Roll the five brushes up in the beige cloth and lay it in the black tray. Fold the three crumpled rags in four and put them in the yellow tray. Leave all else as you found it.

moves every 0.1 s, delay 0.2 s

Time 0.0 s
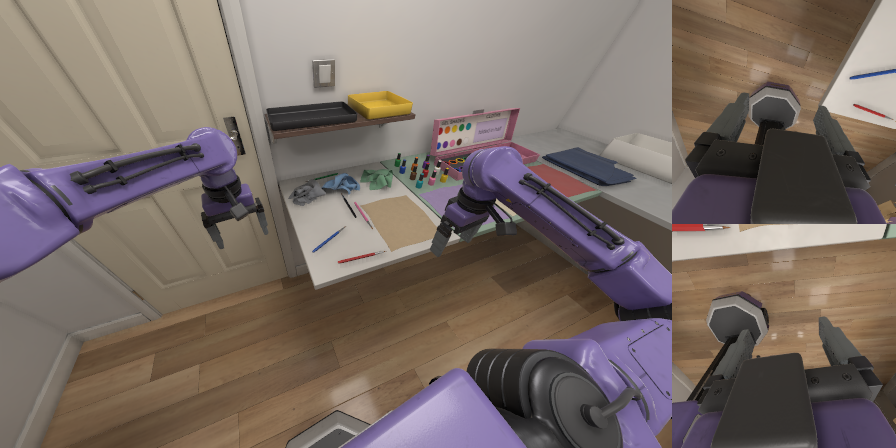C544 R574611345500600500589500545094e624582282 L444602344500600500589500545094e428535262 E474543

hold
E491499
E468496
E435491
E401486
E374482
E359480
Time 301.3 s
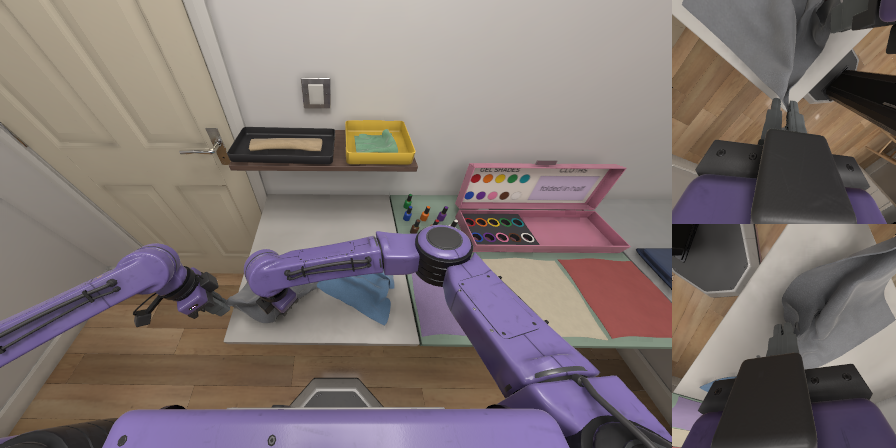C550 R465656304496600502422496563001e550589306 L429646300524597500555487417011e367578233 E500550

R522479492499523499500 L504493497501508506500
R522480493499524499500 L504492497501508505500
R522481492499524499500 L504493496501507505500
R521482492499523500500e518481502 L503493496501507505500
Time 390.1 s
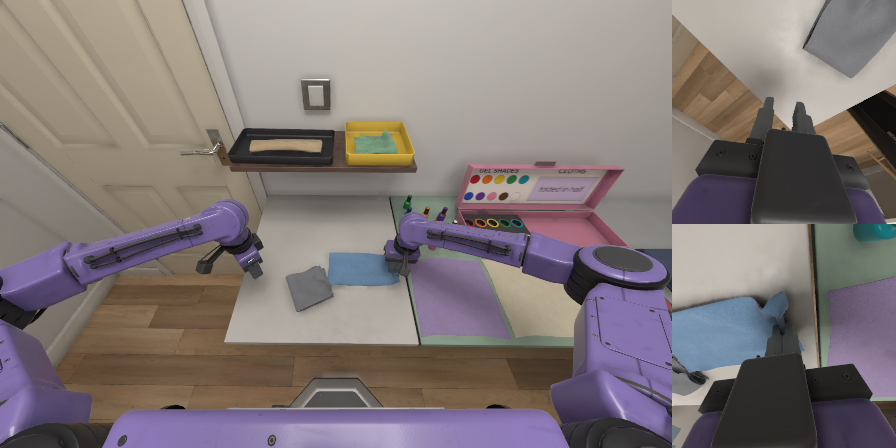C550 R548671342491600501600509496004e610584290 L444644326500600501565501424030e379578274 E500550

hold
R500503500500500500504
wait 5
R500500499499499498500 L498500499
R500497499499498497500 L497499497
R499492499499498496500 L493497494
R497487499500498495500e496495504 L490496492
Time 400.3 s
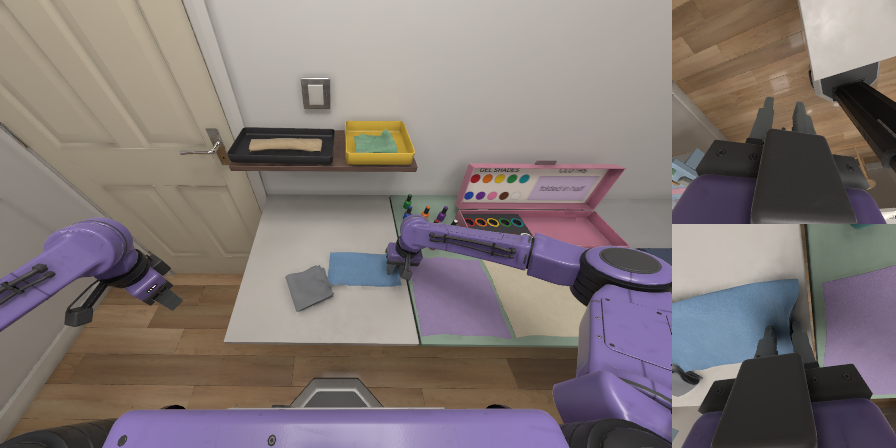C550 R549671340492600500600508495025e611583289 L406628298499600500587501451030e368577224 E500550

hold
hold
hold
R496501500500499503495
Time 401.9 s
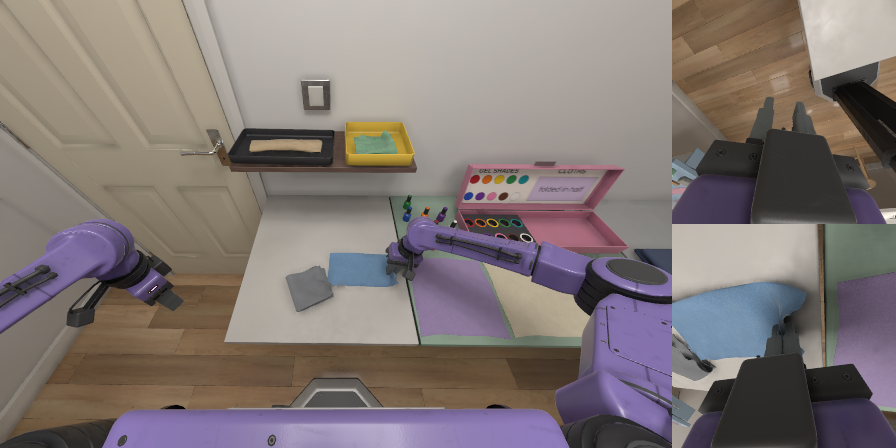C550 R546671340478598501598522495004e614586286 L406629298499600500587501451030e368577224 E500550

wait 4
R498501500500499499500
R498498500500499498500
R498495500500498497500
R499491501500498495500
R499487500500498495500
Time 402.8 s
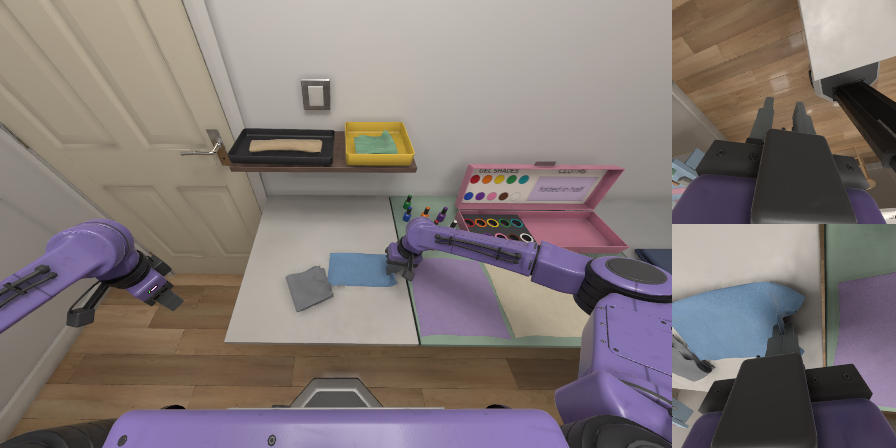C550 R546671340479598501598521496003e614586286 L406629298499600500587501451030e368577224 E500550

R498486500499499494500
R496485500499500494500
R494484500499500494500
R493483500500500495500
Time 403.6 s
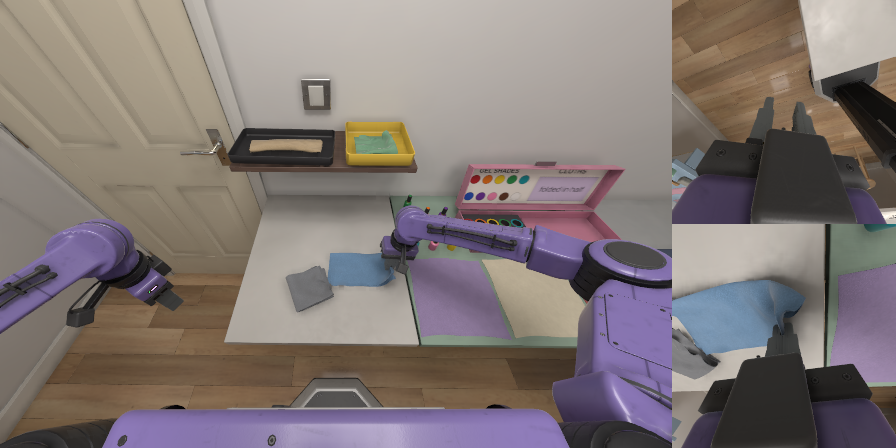C550 R543662340491600500600509498003e610580291 L406629298499600500587501451030e368577223 E500550

hold
hold
hold
R497497500500500498500
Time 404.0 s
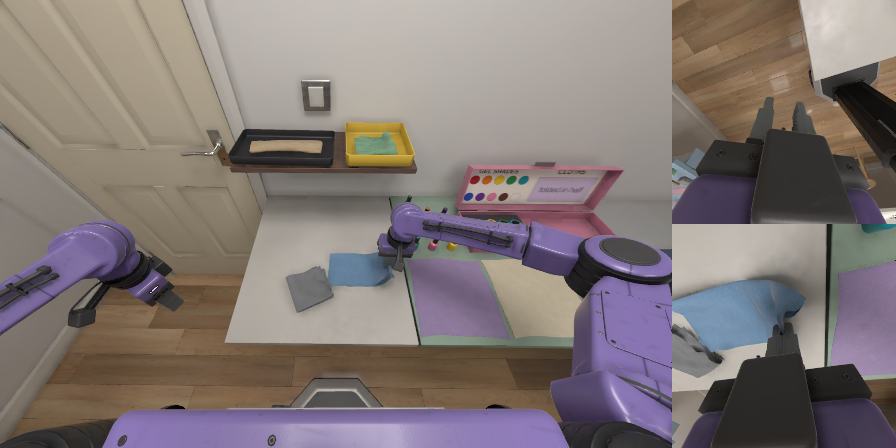C550 R542660340493600500600506498003e609580292 L406630298499600500587501451030e368577223 E500550

R493493500500500496500
R487489500500500493500
R483487500500500491500
R479488500500500489500
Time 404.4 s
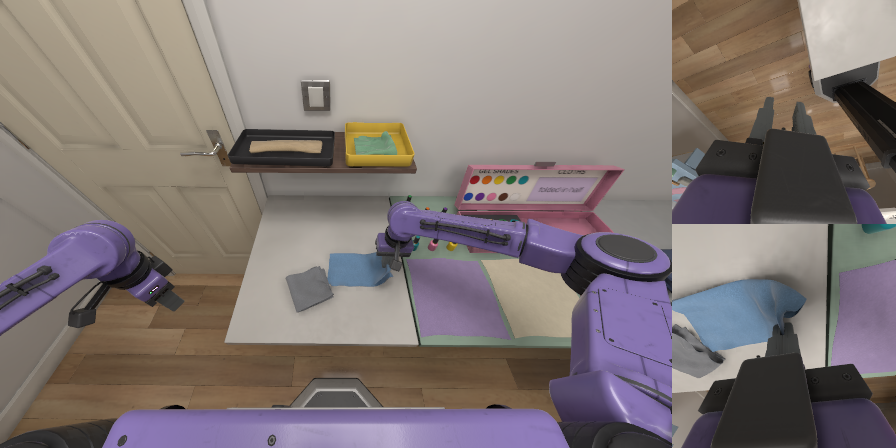C550 R540659340496600500600504498003e608579293 L406630298499600500587501451030e368577223 E500550

R477490501499500487500
R476493501499500486500e460492521
R475495501500499486500
R475497500500499485500
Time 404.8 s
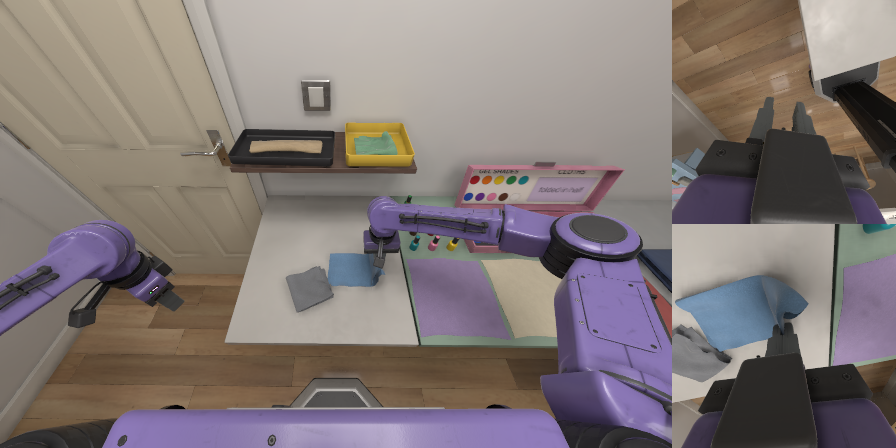C550 R533655340509600499600491498003e598575299 L406630298499600500587501451030e368577224 E500550

R476498500500500484500
R476501501500500483500
R477504501500500482500
R477506501500500482500e442504506
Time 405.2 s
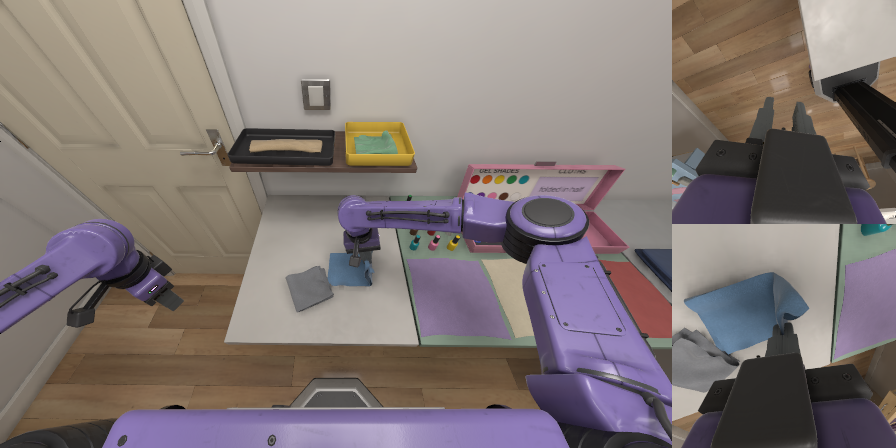C550 R525654340527596499596473498003e582572305 L406629298499600500587501451030e368577223 E500550

R477507500500500482500e441508502
R478508499500500481500e441515498
R479509499500499481500e437517494
R479510499500499481500e438521488
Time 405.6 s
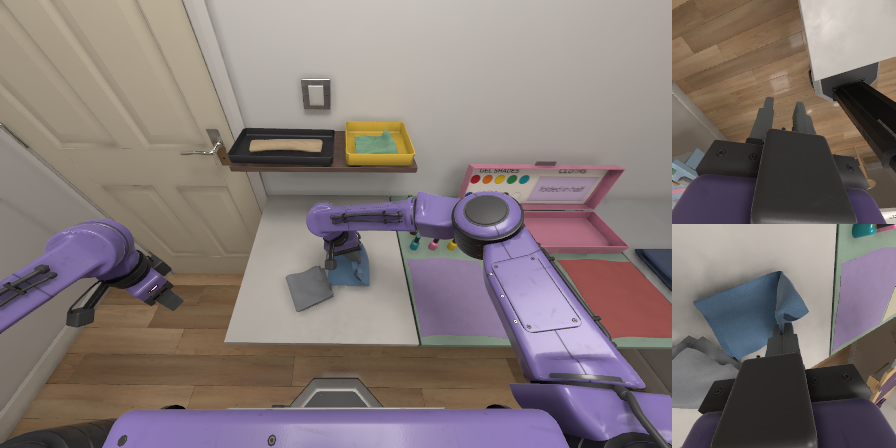C550 R517656340547588498588453498003e562572308 L406629298499600500587501451030e368577223 E500550

R480511499500499481500e440526482
R483510499500500484500
R487508498500500488500
R493505499
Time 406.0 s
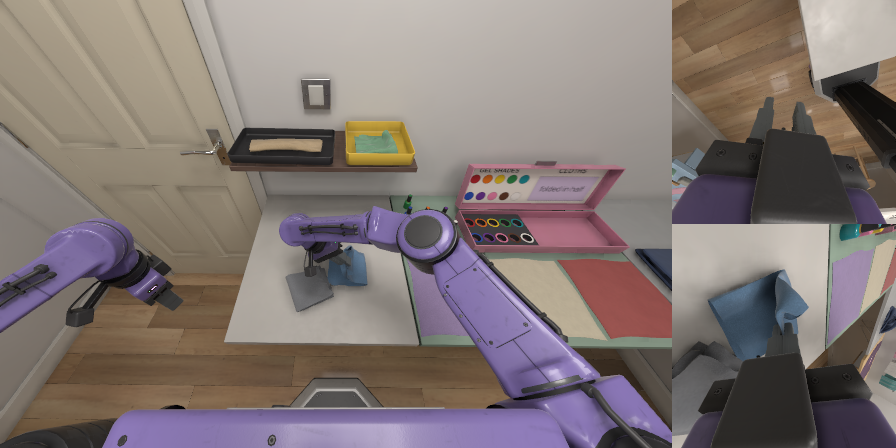C550 R510659340566575498575434499003e541579304 L406629298499600500587501451030e368577223 E500550

R497502499501499497500
hold
hold
hold
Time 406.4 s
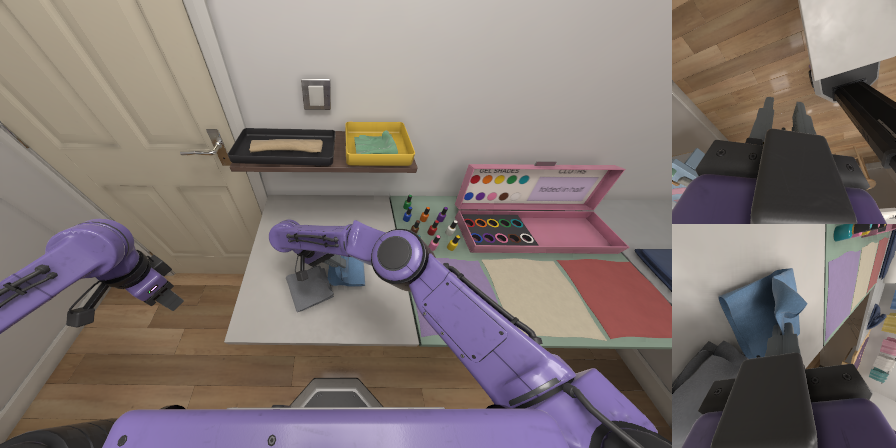C550 R507661340572569499569428499003e530586299 L406629298499600500587501451030e368577223 E500550

hold
R500502501
R499504501
R498505501
R498505501
hold
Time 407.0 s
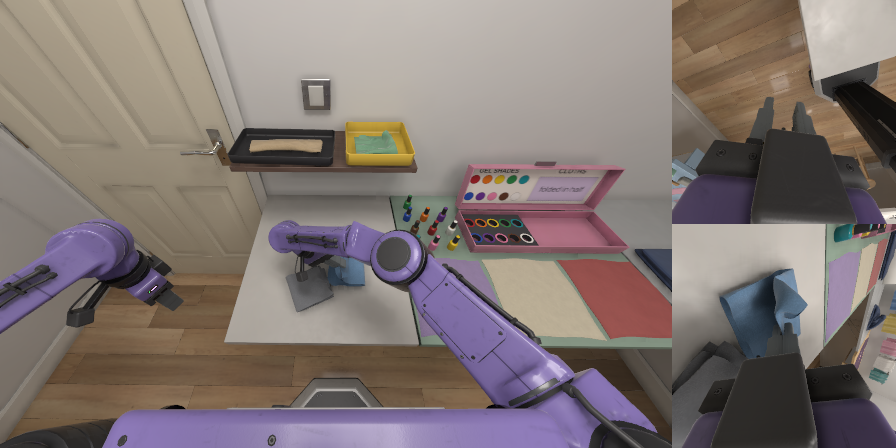C550 R507661340572569499569428499003e530586299 L406629298499600500587501451030e368577223 E500550

hold
R500501500
hold
hold
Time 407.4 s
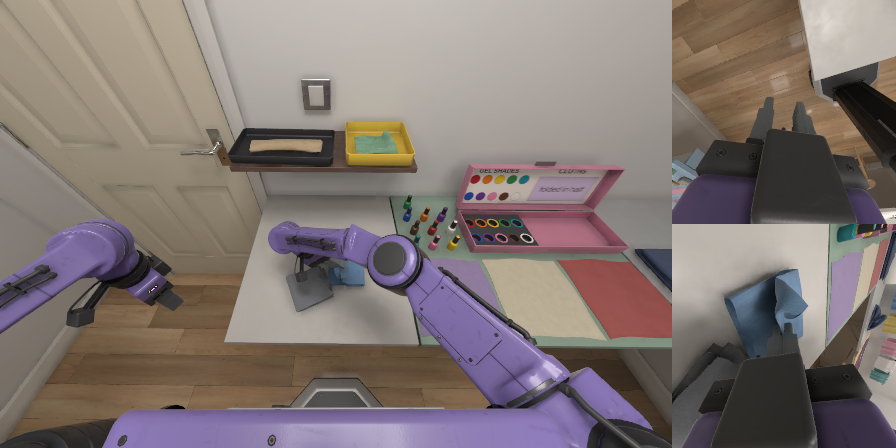C550 R506663340572569499569428499003e529588298 L406629298499600500587501451030e368577223 E500550

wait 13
R499504501500500503500
R497508502500500507500
R496512502500501510500
R496512502500500510500
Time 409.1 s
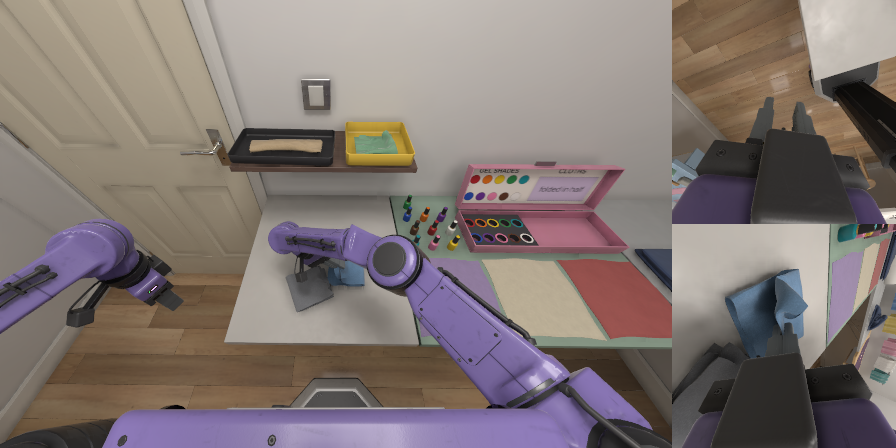C550 R506663340572570499570428499003e529588298 L406629298499600500587501451030e368577223 E500550

R497508502500500507500
R498504501
hold
hold
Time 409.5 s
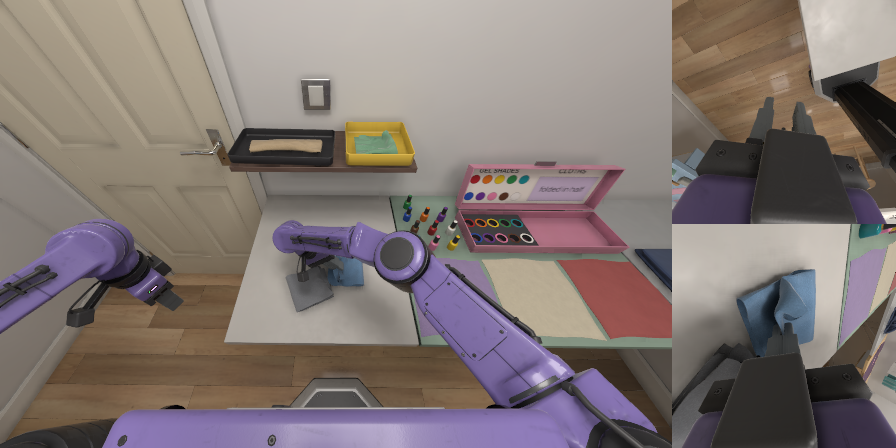C550 R505667341564577499577436499003e532587300 L406629298499600500587501451030e368577223 E500550

hold
R501500500500500500510
R503498500500500500507
R504497500500500500516
R505496500
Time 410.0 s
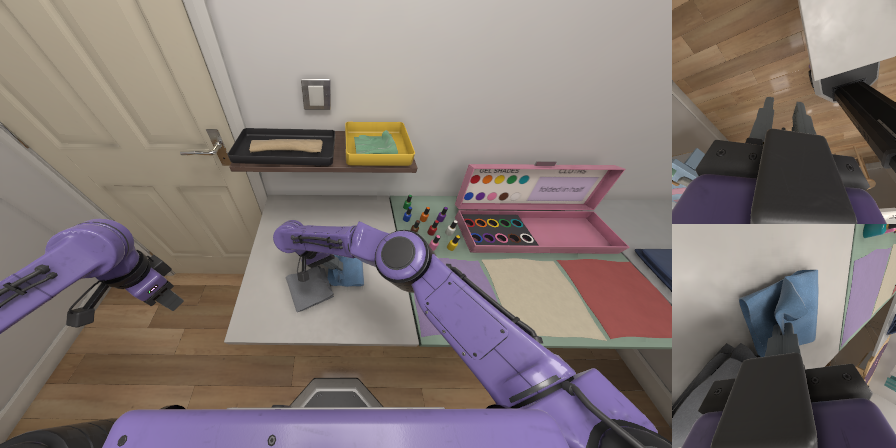C550 R505667341563577499577437499006e532587300 L406629298499600500587501451030e368577223 E500550

R505496500500500500514
R506495500
R505496500
R504497500
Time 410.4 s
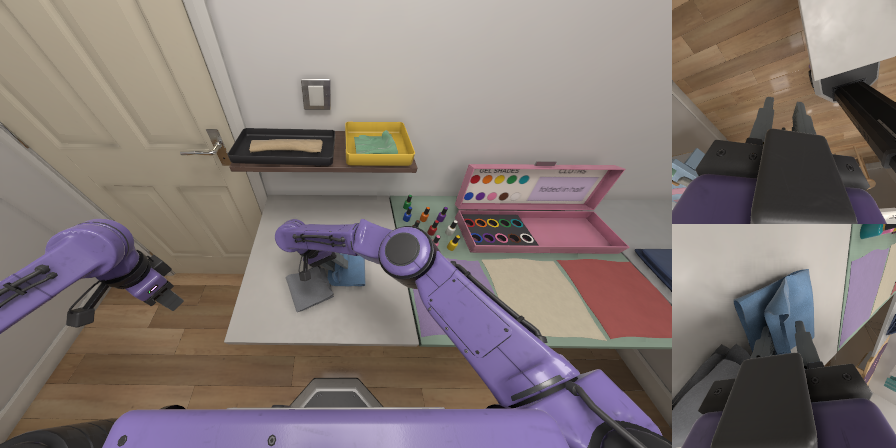C550 R506666341563577499577437499032e534586301 L406629298499600500587501451030e368577223 E500550

hold
hold
hold
hold
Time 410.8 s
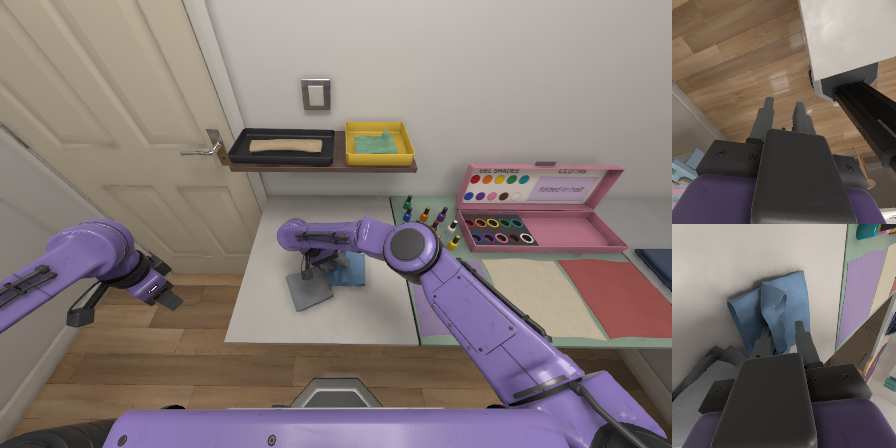C550 R508665341563577499577437499032e536584302 L406629298499600500587501451030e368577223 E500550

hold
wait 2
R496499500500500502500
R492499500500500505500e504501502
R486498500500500508500
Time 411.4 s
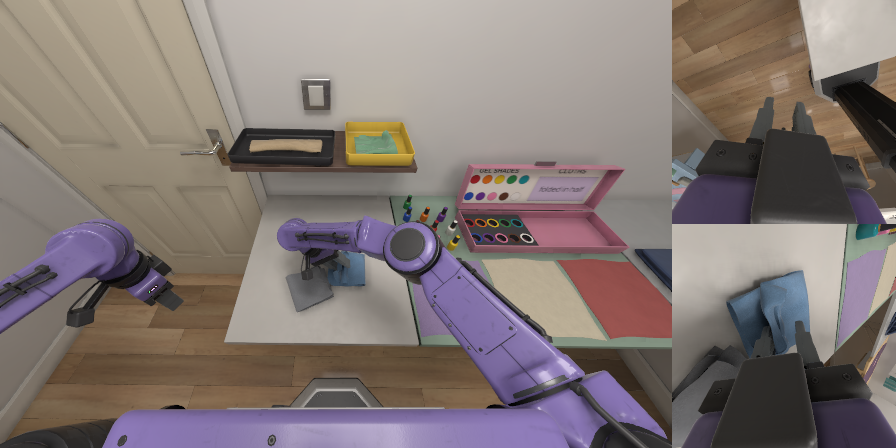C550 R508665341563577499577437499032e536584302 L406629298499600500587501451030e368577223 E500550

R483498500500500511500
R480495500501500513500
R480493500501499515500
R481490498500498515500
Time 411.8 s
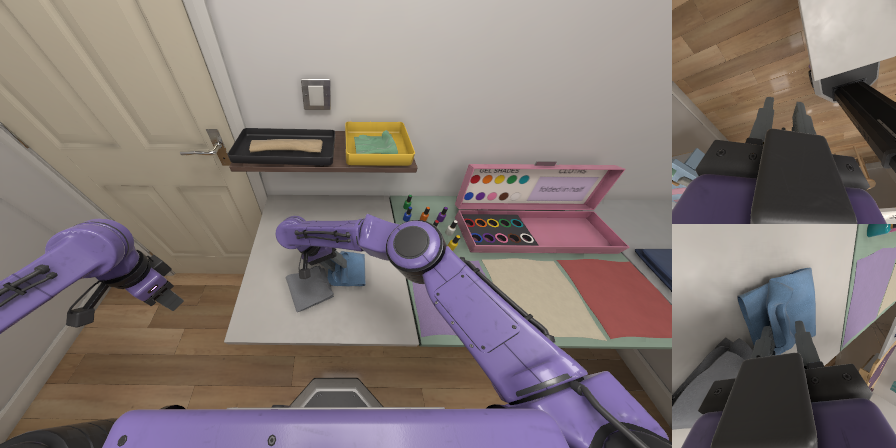C550 R504665341557582499582443499032e537584303 L406629298499600500587501451030e368577223 E500550

R484487497500497514500
R487485496500497513500
R489484496500497512500e521489506
R492486495499498509500
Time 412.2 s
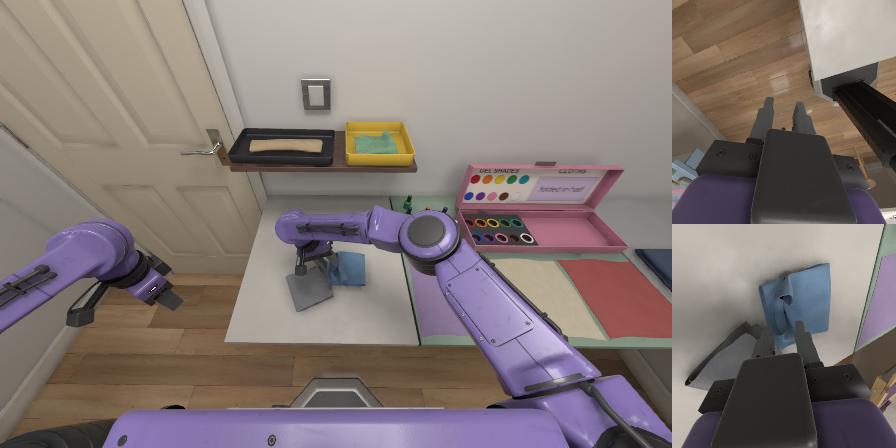C550 R497662341542591500591458501032e542579305 L406629298499600500587500451030e368577223 E500550

R495489496499498507500
R497494497
hold
hold
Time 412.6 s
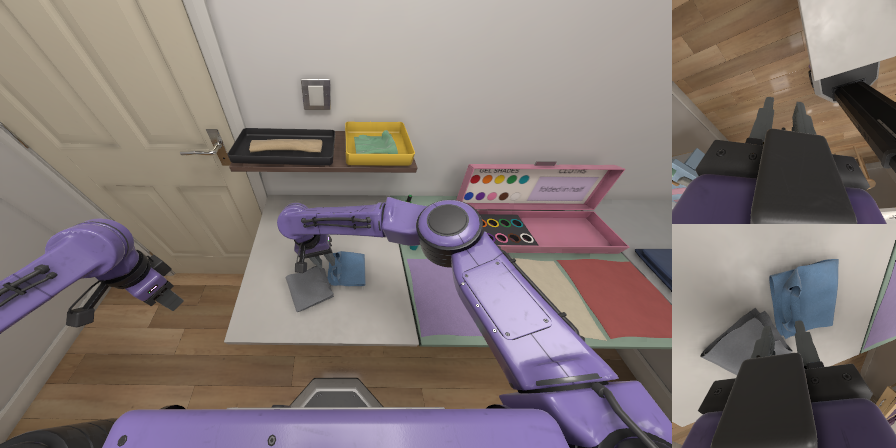C550 R494657339531595501595469504032e548575307 L406629298499600500587501451030e368577223 E500550

hold
hold
R502502503500501504492
R503504507500503508481
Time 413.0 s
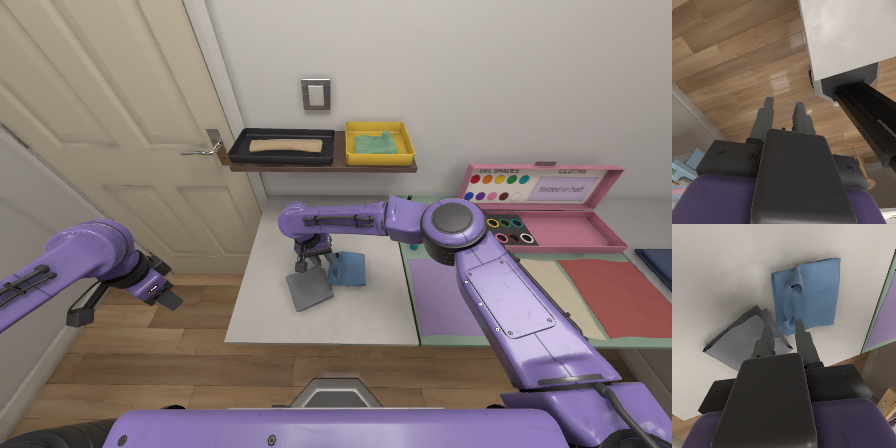C550 R493656339530595501595470504032e549575307 L406629298499600500587501451030e368577223 E500550

R505508511500505514500
R505511513501506518493e536511503
R504514511501506519500e537515502
R503515508501506518495
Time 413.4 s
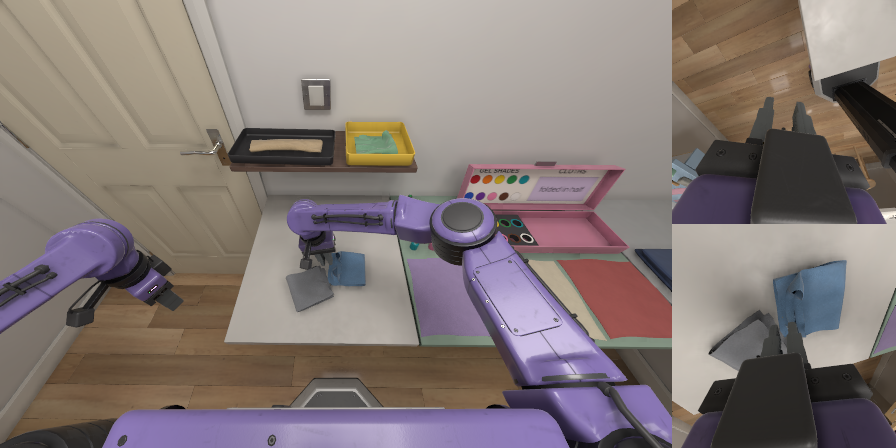C550 R494658341520598500598480501002e554575307 L406629298499600500587500451030e368577223 E500550

R502518504500504513500
R502519501500502507500 L500500500
R502520500
R502518500
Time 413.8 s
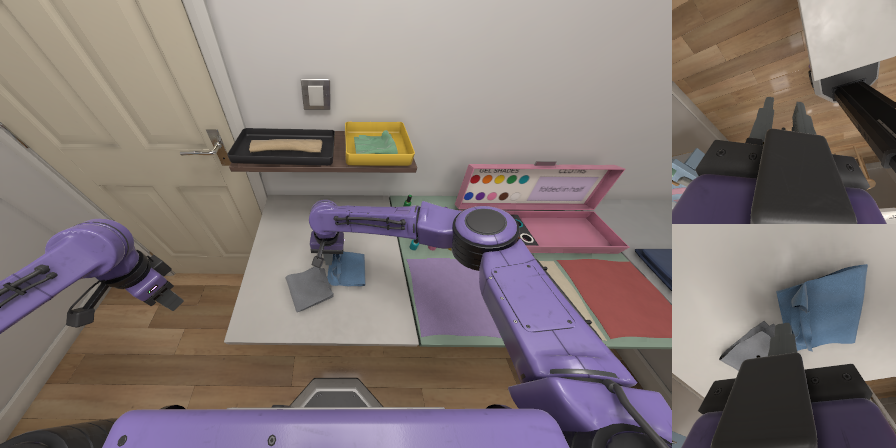C550 R495663344501600500600499494000e565580308 L406629298499600500587501451030e368577223 E500550

R502515500
R502512499
R502508497
R501504494e504505499
